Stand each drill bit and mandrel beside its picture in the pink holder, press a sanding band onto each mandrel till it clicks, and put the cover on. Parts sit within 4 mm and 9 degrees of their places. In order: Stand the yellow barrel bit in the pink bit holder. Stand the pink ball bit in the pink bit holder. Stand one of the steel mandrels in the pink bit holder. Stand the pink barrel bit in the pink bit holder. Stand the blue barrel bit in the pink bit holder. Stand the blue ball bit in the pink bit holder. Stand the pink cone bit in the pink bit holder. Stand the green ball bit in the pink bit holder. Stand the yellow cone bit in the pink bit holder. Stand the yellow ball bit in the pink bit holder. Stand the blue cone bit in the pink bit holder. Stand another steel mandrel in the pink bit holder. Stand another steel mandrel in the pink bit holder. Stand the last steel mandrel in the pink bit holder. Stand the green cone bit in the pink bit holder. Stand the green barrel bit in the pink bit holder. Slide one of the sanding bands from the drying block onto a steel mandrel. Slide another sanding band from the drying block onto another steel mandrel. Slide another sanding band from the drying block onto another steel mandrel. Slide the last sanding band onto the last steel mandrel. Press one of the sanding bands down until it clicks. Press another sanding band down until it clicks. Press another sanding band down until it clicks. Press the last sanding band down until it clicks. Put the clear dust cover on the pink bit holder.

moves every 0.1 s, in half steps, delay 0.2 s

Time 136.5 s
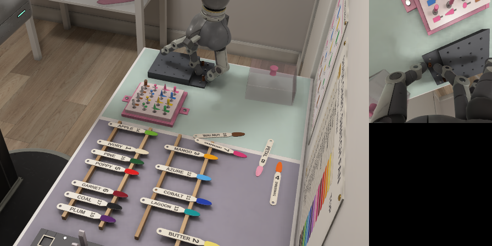C542 R516677492494600505427492568015t500479676i530625657m500518678r470622659e447543474

hold
R500502500
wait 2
Rt500505500m500495500r500503498
Rt500506500
Rm500495500
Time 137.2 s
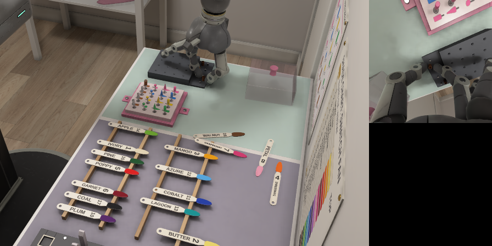C542 R516679492494600505427492568015t500479676i530625657m500517678r470622659e447544474

Rt500506500m500494500
Rt500506500m500494500
Rt500502499i500498502m500496498r500498502
R500502500i500495504r500495504
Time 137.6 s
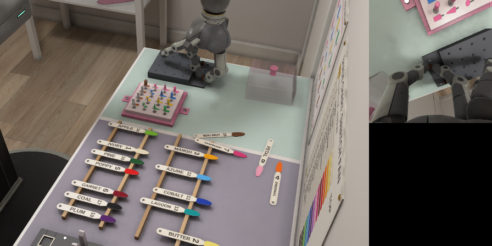C542 R516678492494600505427492568006t500484676i530625657m500514679r470624657e447544474

R500490500i500494505r500494505
R500472500i500495504r500494505
R497450499500502500500i500496503
R492436496500504500500e470460506
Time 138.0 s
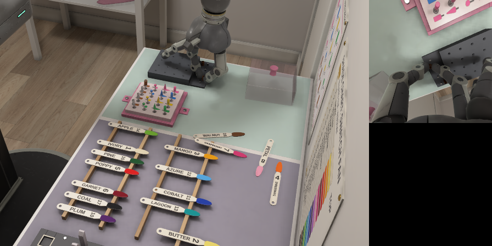C542 R516677492494600505427492568005t500485676i530620661m500513678r470620661e446542474

R466442482500508500500i500497502r500498502
R434458468500510500500
R414478454500512500500
R409492452501514502500m500498499r500501499
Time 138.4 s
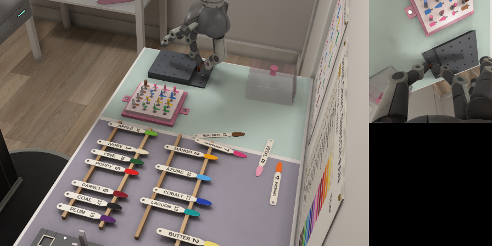C542 R511665490495600505430493571005t500484676i530616664m500513678r470617663e437531474

R410500456501514502500
R412500457501512502500
R420500460501510502500r500499500
R433500467499508503500
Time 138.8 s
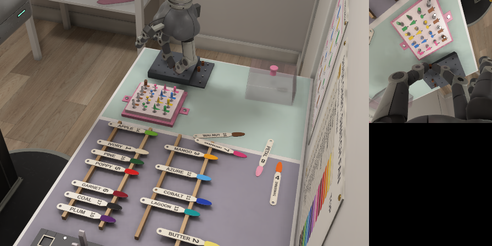C542 R491663480496600506437492577005t500485676i530616664m500513678r470617663e425521469

R448502474499506503500
R458504479
R473510484
R487514492
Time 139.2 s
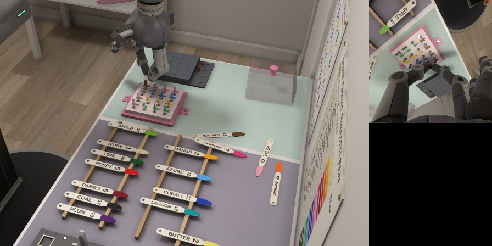C542 R477663473496600506442492581005t500485676i530616664m500513678r470616664e418517467

hold
R498502501
hold
hold
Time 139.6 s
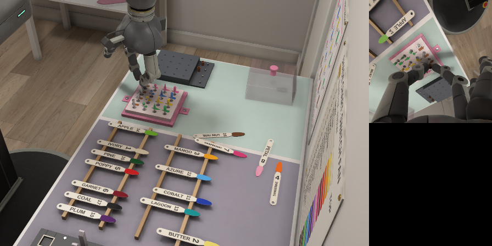C542 R474666471495600506442492581005t500485676i530616664m500513678r470616664e418517466

R503506501
R503512501
R502514499
R502512499
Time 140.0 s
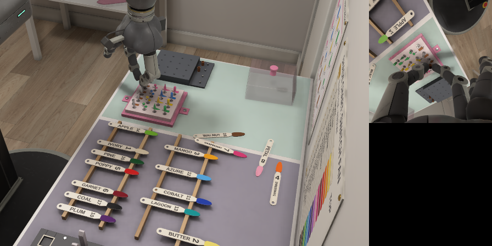C542 R474666472495600506442492581005t500485676i530616664m500513678r470616664e420518466

R500508500
R500506500
R498508501
R497512499
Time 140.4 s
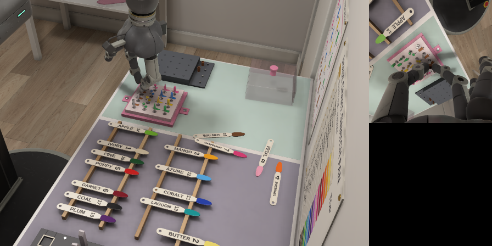C542 R475669472495600506442492581005t500485676i530616664m500513678r470616664e421519466

R499512498
R500510500
R500506500
hold
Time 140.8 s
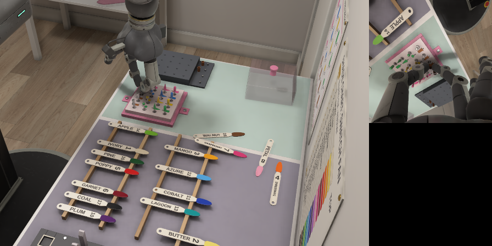C542 R474671471495600506442492581005t500485676i530616664m500513678r470616664e423520466

hold
Rm500498500r500500501
Rt500501500m500499500r500500501
Rt500499500m500501500r500499500
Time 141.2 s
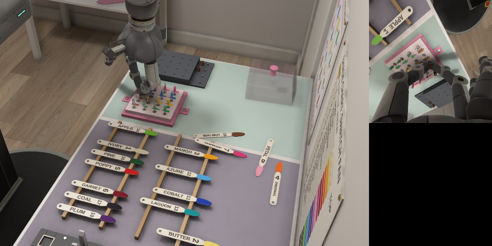C542 R474672471495600506442492581005t500485676i530616664m500513678r470616664e423520465

Rt500497500m500502500r500502498
Rt500497500m500503500
Rr500501499
Rt500498500i500504497r500502498
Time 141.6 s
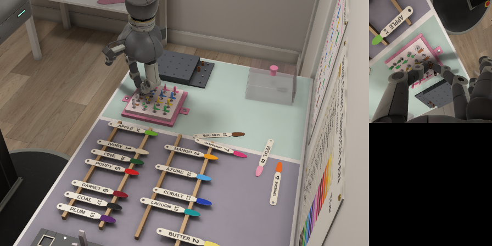C542 R474672471495600506442492581008t500483676i530616664m500515678r470616664e423520465

Ri500506495r500504497
R500498500i500507495r500506495
R500486500i500506496r500505496
R503472503
